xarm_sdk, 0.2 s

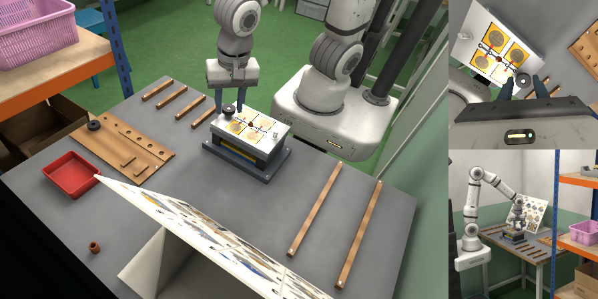R 395 -131 113, 0 0 -100, 71 -71 0, 41. Camera 850 153 545, -57 -36 -74, -58 81 6
arm.set_servo_cartesian([395.4, -130.6, 113.2, -179.9, 0.2, 45.1])
arm.set_gripper_position(315)

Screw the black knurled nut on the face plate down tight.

arm.set_servo_cartesian([395.4, -130.6, 113.0, -180.0, -0.3, 73.1])
